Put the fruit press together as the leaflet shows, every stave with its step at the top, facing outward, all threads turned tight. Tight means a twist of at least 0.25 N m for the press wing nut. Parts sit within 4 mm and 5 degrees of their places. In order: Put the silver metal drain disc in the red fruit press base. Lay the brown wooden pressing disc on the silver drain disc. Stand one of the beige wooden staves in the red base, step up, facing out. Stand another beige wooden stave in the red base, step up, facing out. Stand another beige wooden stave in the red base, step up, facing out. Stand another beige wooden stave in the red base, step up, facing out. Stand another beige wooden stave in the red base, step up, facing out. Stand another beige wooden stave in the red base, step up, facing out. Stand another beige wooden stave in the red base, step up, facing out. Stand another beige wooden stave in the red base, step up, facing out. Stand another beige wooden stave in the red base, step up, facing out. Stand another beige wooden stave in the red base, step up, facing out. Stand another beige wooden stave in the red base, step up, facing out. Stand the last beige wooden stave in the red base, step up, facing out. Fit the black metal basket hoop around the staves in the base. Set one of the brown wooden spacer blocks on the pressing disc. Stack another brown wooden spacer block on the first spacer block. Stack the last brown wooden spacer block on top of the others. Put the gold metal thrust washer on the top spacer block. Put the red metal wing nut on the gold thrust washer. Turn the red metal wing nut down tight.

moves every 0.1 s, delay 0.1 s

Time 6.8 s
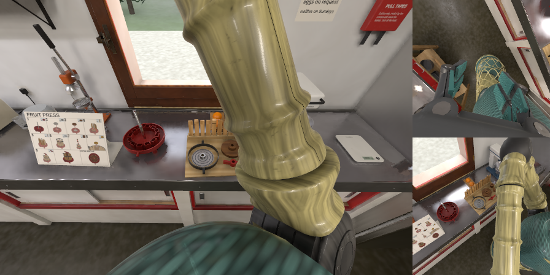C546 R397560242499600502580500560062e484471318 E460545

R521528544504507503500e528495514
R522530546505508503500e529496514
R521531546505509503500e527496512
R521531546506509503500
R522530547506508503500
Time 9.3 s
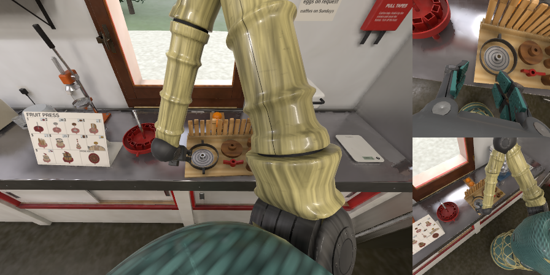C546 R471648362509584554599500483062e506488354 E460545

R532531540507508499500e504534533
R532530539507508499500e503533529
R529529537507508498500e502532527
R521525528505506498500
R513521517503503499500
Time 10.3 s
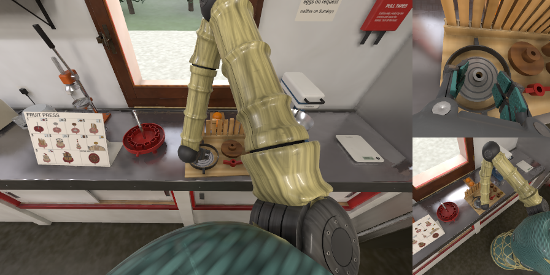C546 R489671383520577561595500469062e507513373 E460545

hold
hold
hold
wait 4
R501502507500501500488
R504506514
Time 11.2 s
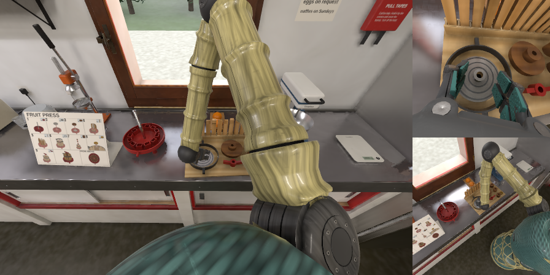C546 R489672385520577561595500468061e507513374 E460545

R505511516
R505514514
R503516508
R500514502
R499508499
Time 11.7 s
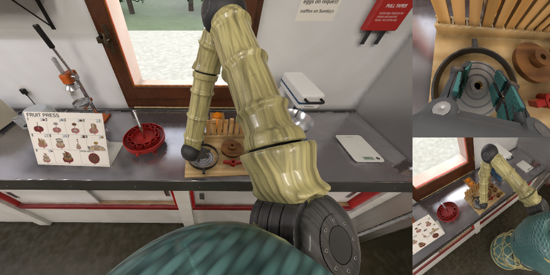C546 R491679390521577560595500468050e507520377 E460545

hold
hold
R500499500500500500460
R500500500500500500460
R500500500500500500460
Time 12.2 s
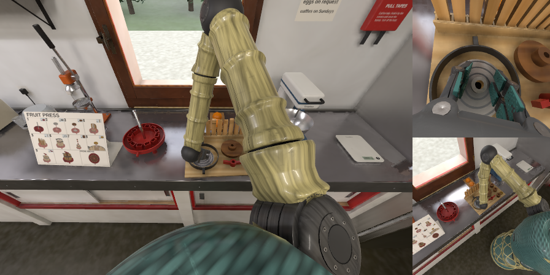C546 R491680391521577561595500468030e507521377 E460545

R500500499500500500471
hold
hold
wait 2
R500491500
R499481500
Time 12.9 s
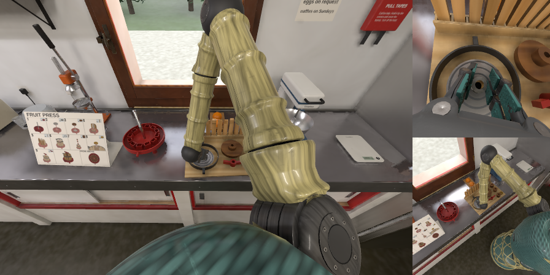C546 R491680390521577560595500468029e507519377 E460545

R496470500e508472486
R491461501501500500500e508465480
R478458506e499462474
R466459511e490465472
R458460514e486468471
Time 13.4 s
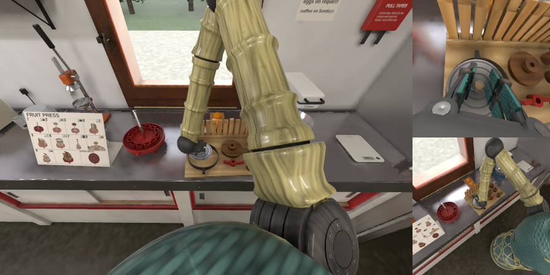C546 R484662393520577561595500468029e508501365 E460545

R456460515e486472472
R456459515e489475473
R456459515e491479476
R456460515e492483479
R456460515e493486482
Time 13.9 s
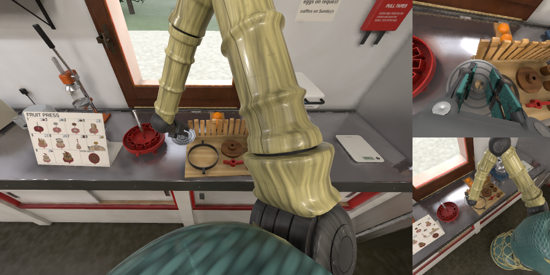C546 R463642400521577561595500468029e503490354 E460545

R456460515e494489486
R456460514e494493489
R457461514e494495491
R456461514e492498493
R455465515
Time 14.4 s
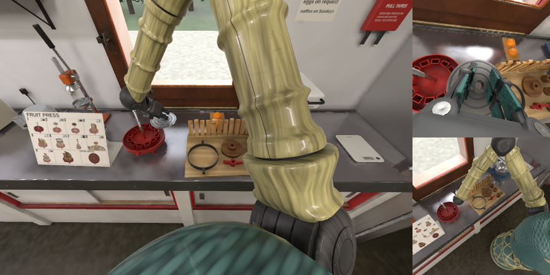C546 R436619410521577560595500468029e498484346 E460545

R453472516501500500500
R450483517
R448494517
R451501515
R460505512
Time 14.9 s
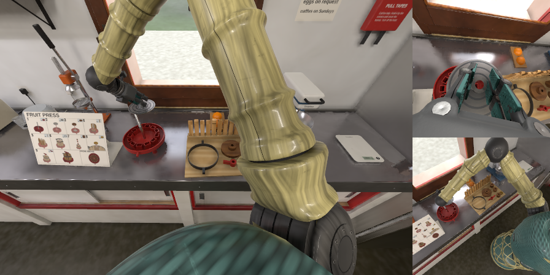C546 R410609420521577560594499467029e484493348 E460545

R477507507
R492508502
R499506500
R500503500
hold
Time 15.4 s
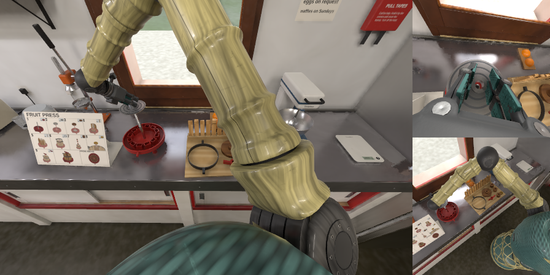C546 R401613423521577561595500468029e479498350 E460545

hold
hold
hold
hold
R500503498
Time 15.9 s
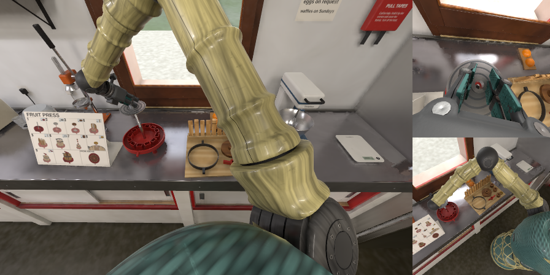C546 R401613423521577561595500468029e479498350 E460545

R500507497
R500509497e494502498
R500508498
R500507498
R500506499
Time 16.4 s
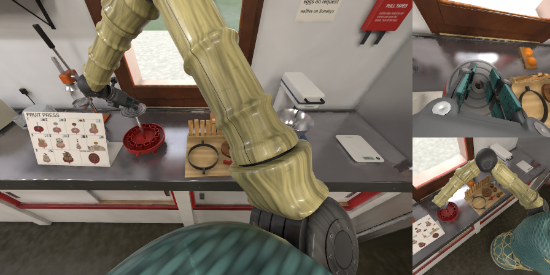C546 R401618422521577561595500468029e476500350 E460545

R500503499
hold
hold
hold
hold
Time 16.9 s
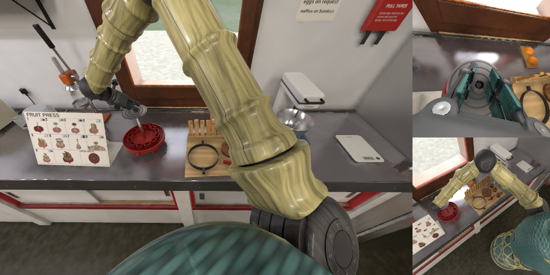C546 R401619422521577561595500468029e476501351 E460545

R499507499
R500517499
R500528499
R499536499500499500500
R499539499
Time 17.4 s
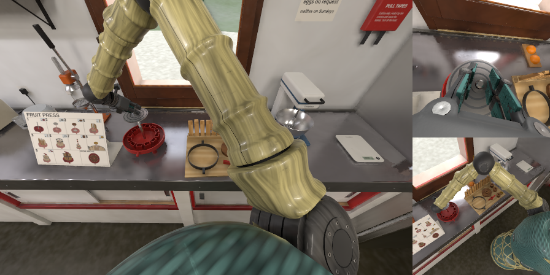C546 R401629422521577561595500468029e472507353 E460545

R500539499e483522504
R500539499e483523504
R499539498e484524505
R500539498e485525506
R500539498e485526505
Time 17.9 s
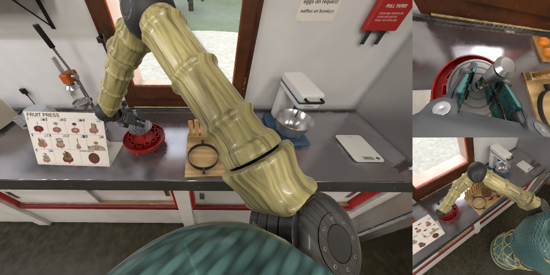C546 R401652422521577561595500468029e463520356 E460545

R499536499
R499530499
R500521498
R500513498
R499505499
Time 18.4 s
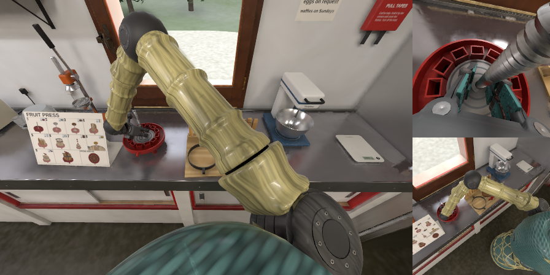C546 R401669422521577561595500468029e458531358 E460545

R499501499
hold
hold
R500500499500500500517
hold
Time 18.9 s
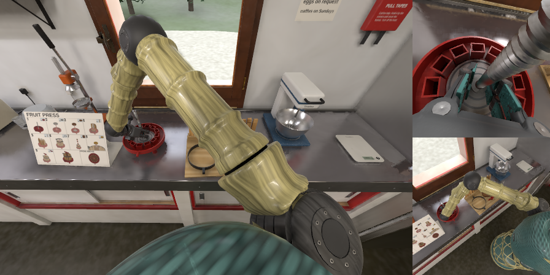C546 R401670422520576561595500468030e458531358 E460545

hold
hold
R499496497
R498489492
R496478485
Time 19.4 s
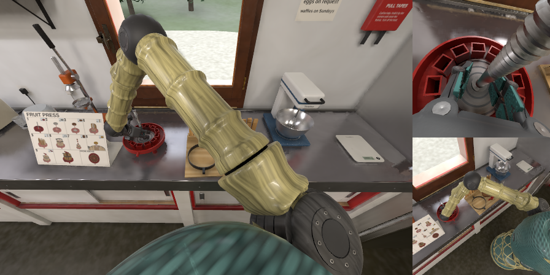C546 R400668420520577561595500468047e458529357 E460545

R493467478
R494461474
R498462473e506467483
R512471476500500499534e509468485
R531485480e516472492
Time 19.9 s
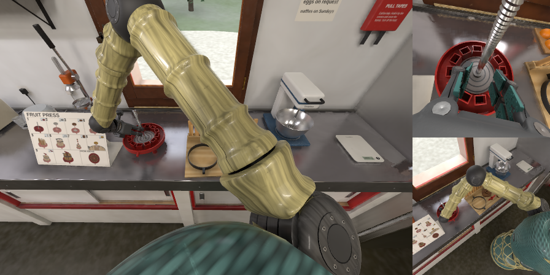C546 R400650407520576561595500469048e461513350 E460545

R548497485e520475497
R557503487499501500500e522477499
R561505487
R561506487
R561506488
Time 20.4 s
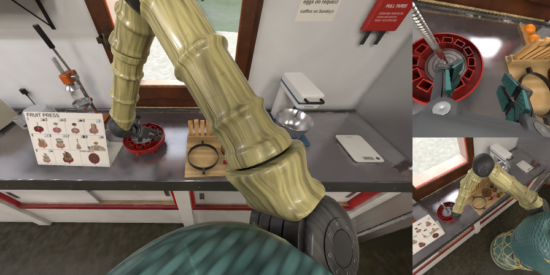C546 R430651399520576561595501469081e473501349 E460545

R561506488
R561506489
R561506491
R561506494
R560506497
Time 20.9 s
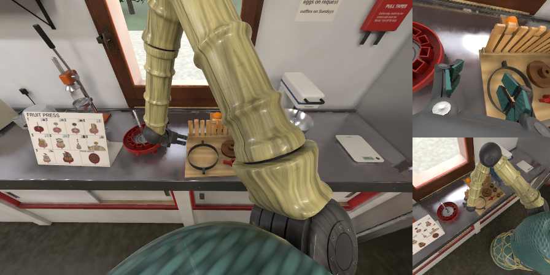C546 R463654394520577561595501469081e488495353 E460545

R560506500
R561506502
R561506504e547503519
R561505506
R561505507
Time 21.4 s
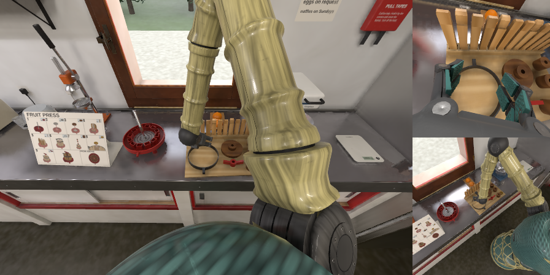C546 R497658395520577561595500468081e513496362 E460545

R561506506
R559506506e554505510
R558505506e554505506
R550507505e544506505
R534510503e528509507
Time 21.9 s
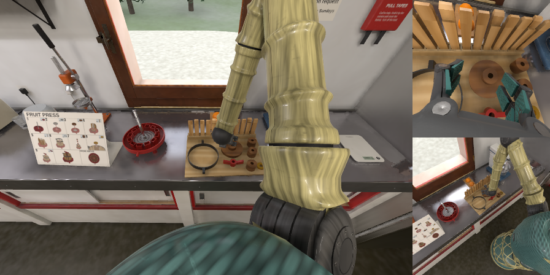C546 R529661398520577561595501469081e541499367 E460545

R517511502e514512509
R505512501
R501510499
R500507499
R499503500
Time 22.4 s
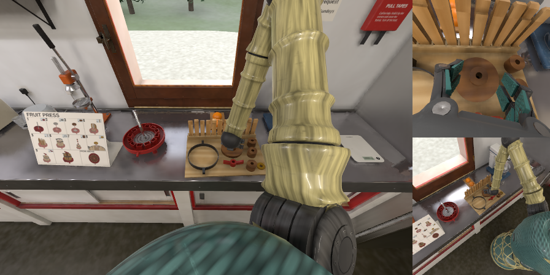C546 R534667399521576561595500468081e545505371 E460545

hold
hold
hold
hold
R502503507499500500488
R504508514
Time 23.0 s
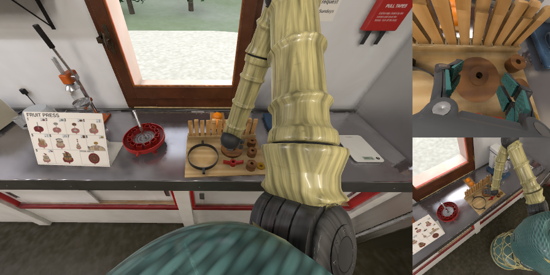C546 R534668399521576561595500468081e545505371 E460545

R504512515500500500500
R503515513
R502516508
R500514502
R500508499
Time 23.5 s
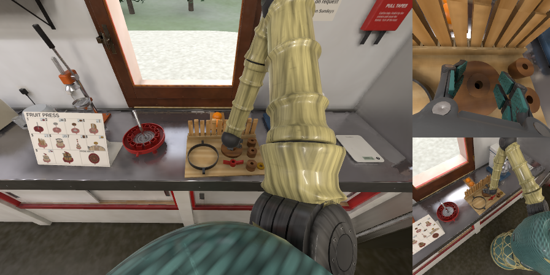C546 R536676406521577561595500468069e546513376 E460545

hold
hold
R499499499500500500460
R499500500500500500460
R499500500500500500460
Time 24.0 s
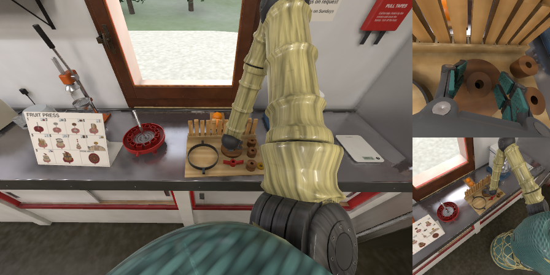C546 R536677405521577561595500468069e546514377 E460545

R500499500500500500460
R500500500500500500490
R500499499500500500490
R499499499500500500490
hold
hold
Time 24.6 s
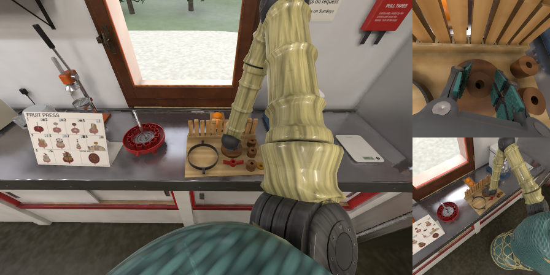C546 R536677405521577561595500468049e546514377 E460545

hold
R500491499
R499481499e504482489
R496470499e500472482
R490464499
R473464499
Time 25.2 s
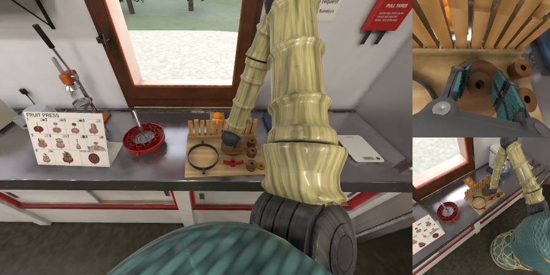C546 R534668405520577561595500468049e544503369 E460545

R457468500
R448471501
R445471500e451475474
R446470500
R447471500
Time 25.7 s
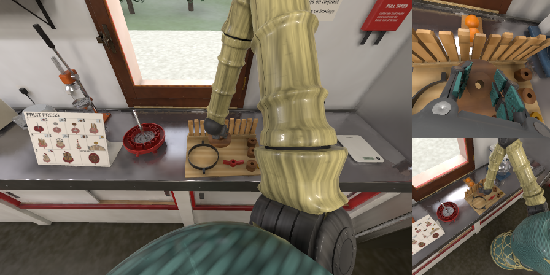C546 R510651406521577561595500468049e518487355 E460545

R446472499
R445471500e456482463
R446471500e460484463
R447471500e463487464
R447471500e470489466
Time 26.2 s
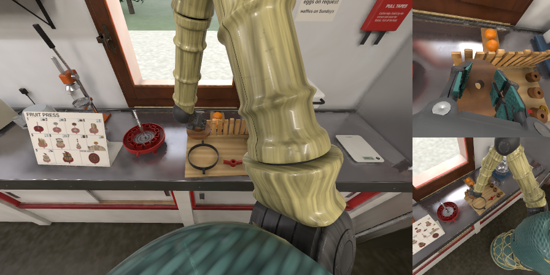C546 R480635406521577560595500468049e493478336 E460545

R446471500501500500500e479492473
R447472500
R447473501
R447473502
R446474503
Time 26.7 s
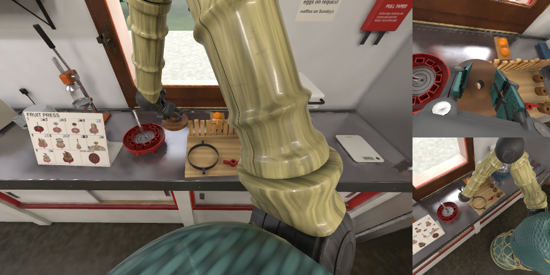C546 R450620407521577561595499468049e486475326 E460545

R446477507
R446480511
R446484516e484514509
R446486520e480518510
R447488521e480521513
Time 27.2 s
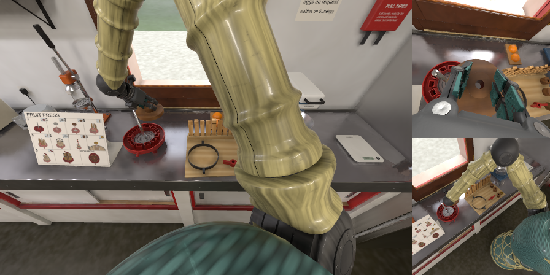C546 R420609413521577560595499467049e479482331 E460545

R451490521e480522513
R465498516e482519509
R479505510
R490509504
R498510500
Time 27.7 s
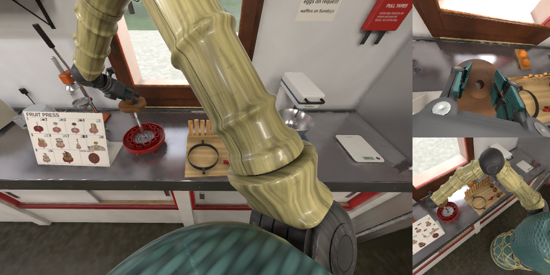C546 R401607422521577560595499467049e470491336 E460545

R500507500
R500504500
hold
hold
hold
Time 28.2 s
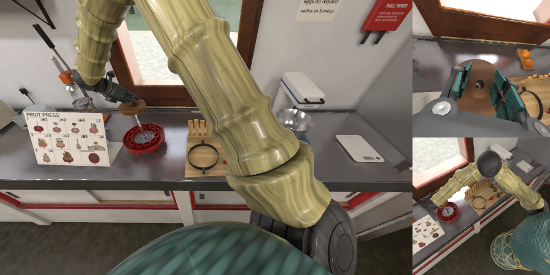C546 R401610422521577561595500468049e469492337 E460545

R500500499
hold
R500500499
R501500499
hold
hold
